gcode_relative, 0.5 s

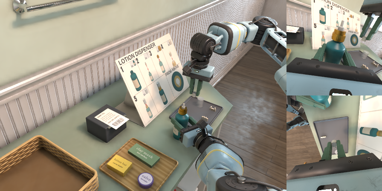R 415 -395 137, 0 -1 -100, 91 -41 0, 17. L 473 -274 83, 57 -82 1, -82 -57 0, 50. Base. Camera 546 466 664, 8 -83 -55, -99 -11 2

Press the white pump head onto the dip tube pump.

T1 G91 G1 X26.7 Y52.5 Z47.5 A0.6 B0.3 C51.5 S0.0
T2 G91 G1 X0.0 Y0.0 Z0.0 A0.0 B0.0 C0.0 S40.7
